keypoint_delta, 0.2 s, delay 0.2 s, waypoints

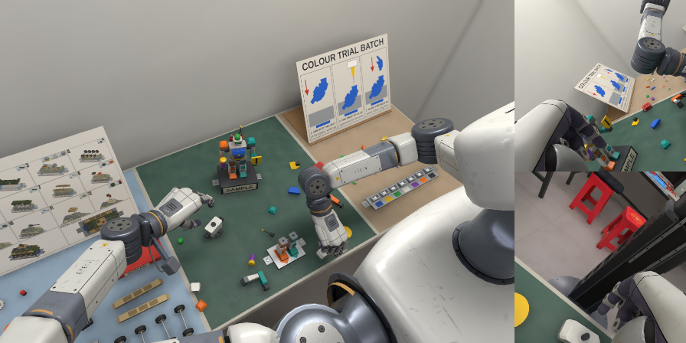R 254 911 451, 0 100 0, 58 0 -82, 33, tips 15 14 124, 15 80 125, 7 44 74, -10 40 66, -22 39 59. L -92 727 435, 32 87 38, -55 50 -67, 22, tips 15 -21 124, 15 -73 126, 6 -44 74, -10 -40 66, -21 -39 59. Base. Camera 960, 4 79 61, 100 -5 0

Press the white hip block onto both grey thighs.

R500523500503500492494500505t500505500i500495500m500500500r500501500l501500499 L501500500495502496500498503t500499500i500499500m500500500r500500500l500500499 B500500501
